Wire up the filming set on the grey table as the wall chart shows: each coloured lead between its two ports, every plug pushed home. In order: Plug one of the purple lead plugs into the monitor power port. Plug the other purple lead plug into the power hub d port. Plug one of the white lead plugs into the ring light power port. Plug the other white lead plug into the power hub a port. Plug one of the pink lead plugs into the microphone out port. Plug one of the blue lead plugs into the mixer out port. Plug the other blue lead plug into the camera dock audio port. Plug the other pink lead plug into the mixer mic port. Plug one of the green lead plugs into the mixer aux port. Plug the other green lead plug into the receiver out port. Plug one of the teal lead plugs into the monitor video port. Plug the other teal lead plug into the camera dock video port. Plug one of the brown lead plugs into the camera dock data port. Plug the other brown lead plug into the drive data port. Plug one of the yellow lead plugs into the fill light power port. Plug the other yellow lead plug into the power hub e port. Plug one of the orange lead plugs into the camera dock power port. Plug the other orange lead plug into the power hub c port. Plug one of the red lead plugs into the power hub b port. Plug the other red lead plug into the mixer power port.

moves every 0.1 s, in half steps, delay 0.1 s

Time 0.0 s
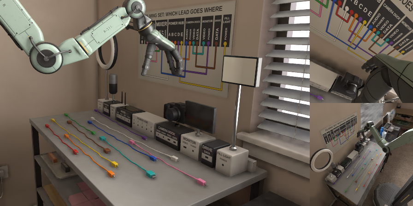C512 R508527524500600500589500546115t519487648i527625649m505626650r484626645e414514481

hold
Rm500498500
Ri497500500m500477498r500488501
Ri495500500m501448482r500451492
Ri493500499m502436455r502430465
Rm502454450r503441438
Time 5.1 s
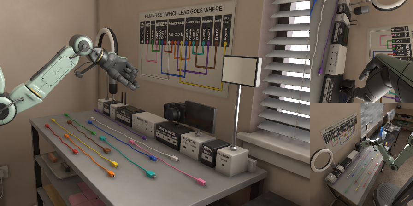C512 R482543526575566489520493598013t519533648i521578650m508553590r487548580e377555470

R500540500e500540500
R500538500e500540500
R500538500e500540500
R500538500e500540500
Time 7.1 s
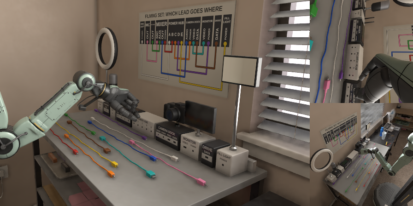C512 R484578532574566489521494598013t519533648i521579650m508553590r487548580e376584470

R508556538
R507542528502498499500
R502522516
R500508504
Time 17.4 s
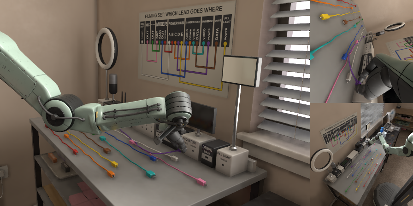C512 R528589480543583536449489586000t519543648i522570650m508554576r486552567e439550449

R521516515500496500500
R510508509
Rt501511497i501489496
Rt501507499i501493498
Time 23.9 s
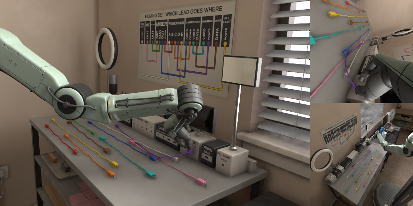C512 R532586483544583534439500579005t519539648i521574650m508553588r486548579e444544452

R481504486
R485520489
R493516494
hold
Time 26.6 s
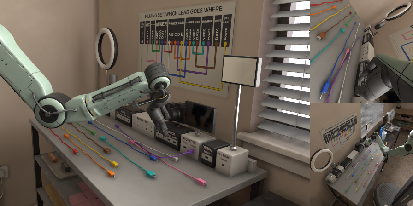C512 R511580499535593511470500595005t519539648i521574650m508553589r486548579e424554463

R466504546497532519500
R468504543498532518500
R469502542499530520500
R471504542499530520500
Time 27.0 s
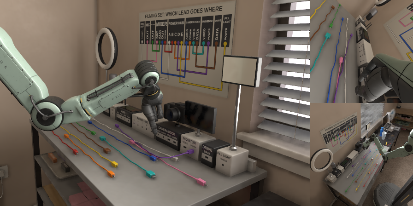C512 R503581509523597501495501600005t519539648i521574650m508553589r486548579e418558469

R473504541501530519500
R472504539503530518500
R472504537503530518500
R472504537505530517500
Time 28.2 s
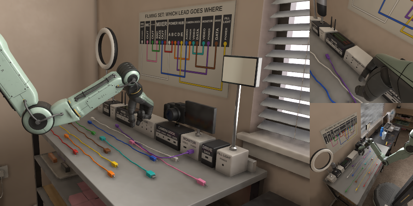C512 R482584537481597513564502577005t519539648i521574650m508553589r486548579e403566477

R469506542514530514500
R468508545514532514500
R465506548515532511500
R462506551515530511500
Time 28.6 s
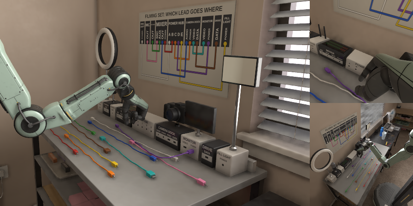C512 R475585548476593528581503559005t519539648i521574650m508553589r486548579e395569478

R460508557517530510500
R459508559516528507500
R459508559513524506500
R467506552509516505500
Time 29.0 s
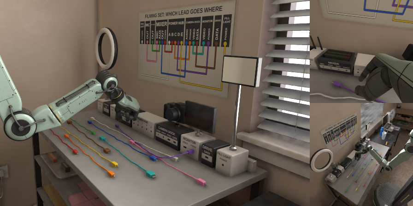C512 R467586559477588542591503542005t519539648i521574650m508553589r486548579e387571477

R475506540505508502500
R487504522
hold
R500498500
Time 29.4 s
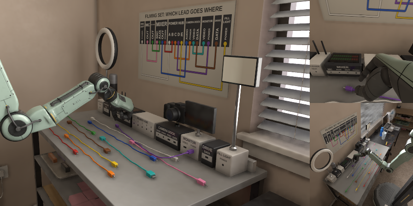C512 R462588569479585548594503535005t519539648i521574650m508553589r486548579e383572478

hold
R499502503
R494512511
R487520522
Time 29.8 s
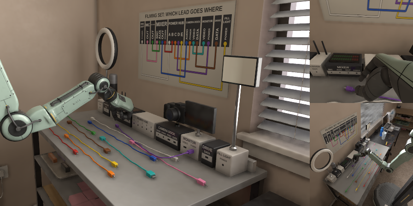C512 R461589570479585548593503535005t519539648i521574650m508553589r486548579e383572479

R483526528
R485530527499502498500
R490530519
R495528509
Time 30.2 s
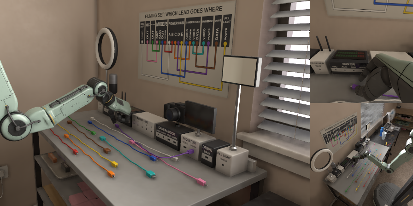C512 R458595575480586548594503535005t519539648i521574650m508553589r486548579e381572479

R496522501
R498516501
R500508500
hold
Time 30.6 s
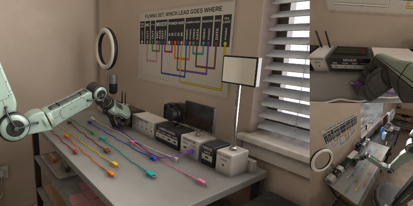C512 R458598576480585548594503535005t519539648i521574650m508553589r486548579e380572479

hold
hold
R500502500
R500504500
Rt500499500
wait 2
Rt500503500i500496500
Rt500504500i500495500
Ri500495500
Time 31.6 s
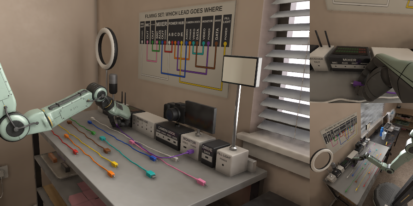C512 R458599576480585548594503535004t519540648i521572650m508553589r486548579e380572479

Rt500501500i501494500
Rt500504499i501495498
Rt501509497i502490496m500500496r500501497
Rt501514495i502487494r500500496
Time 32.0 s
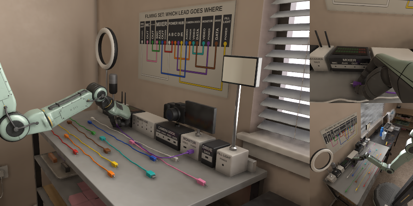C512 R458599576480585548594502534001t520541649i522569651m508553589r486548579e380572479

Ri502487496m500500496
Rt501514496m500500496r500500497
Rt501513496m500500496r500500497
Rm500500496r500501497
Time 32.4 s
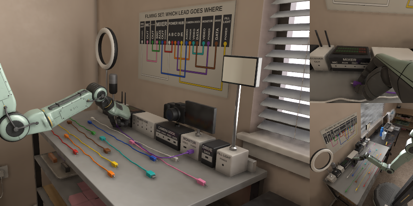C512 R458599576480585548594503535000t520542648i522568650m508553584r486548575e380572479

Rm500500496r500501497
Rr500501497
R500494500m500500497r500501497
R500480500m500500497r500501497
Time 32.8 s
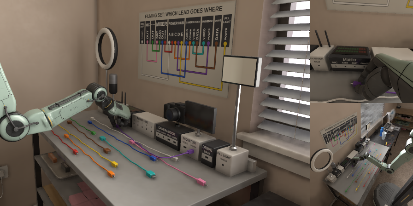C512 R458599576480585548594503535000t520542648i522568650m508553579r486550571e380572479

R500464494500504500500t501509498i501492497m500501497
R497454477500510500500t501505499i501495498r500501498
R496454463500520500500t501506499r500501500
R496458458502528499500t501508498i501493498r500501500
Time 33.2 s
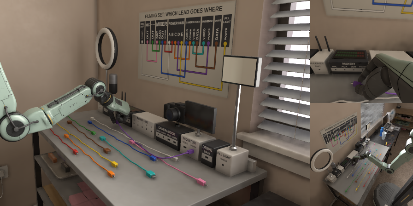C512 R458592573482585549595503531001t520542648i522569650m508554576r486551568e380573478

R498466458502532499500t501509497i501491497
R502478456500534500500t501510497i501489497
R508486454498536501500t501511497i502488496
R510492455497536499500t501513496i502487495
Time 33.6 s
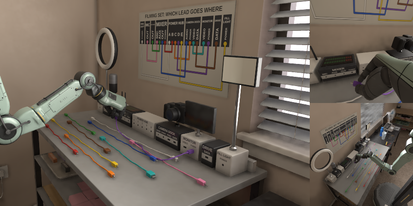C512 R458584562496585553600502504000t520542648i521569650m508554576r486552568e374574473

R510496455499534498500
R511500457500534500500
R515500455500536500500r500500499
R516502453497536499500
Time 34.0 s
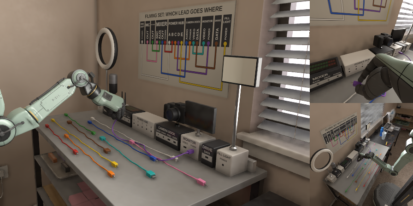C512 R461583554509585552598502481000t520542648i522569650m508554576r486552568e371575471

R516502455497534499500
R519502460499534498500
R521504466497536499500
R523504471497536499500
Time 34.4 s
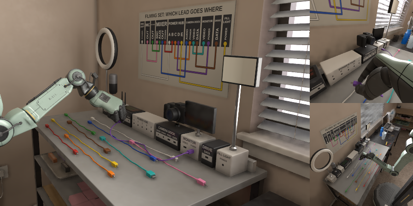C512 R465583543523585548589501455000t520542648i522569650m508554576r486552567e370575471

R524504480498534501500
R525506488498534501500
R530508495499536498500
R539512500499536498500
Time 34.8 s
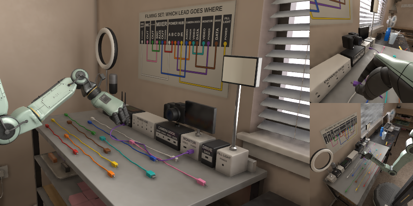C512 R472585538536585538572500430000t520542648i522569650m508554576r486552567e375573477

R544518508498532501500
R546524518498528501500
R541526522497522499500
R533524524
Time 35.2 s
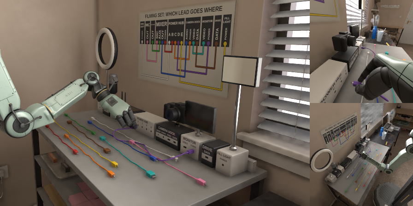C512 R481589539544585529555500416000t520542648i522569650m508554576r486552567e382571485

R522518517500504500500
hold
Rt502511497i502490497
Rt501507498i501494498
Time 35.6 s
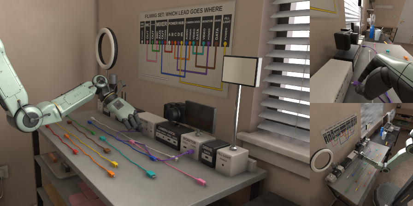C512 R486592543545585525550499413000t520542648i522569650m508554576r486552567e386568490

R500500500t501505499i501495499r500500501
Rm500500501
Rr500499502
hold
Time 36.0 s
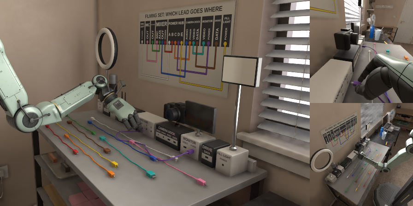C512 R486592543545585526550499414001t520542649i522570650m508554576r486551568e386568490

hold
hold
hold
hold
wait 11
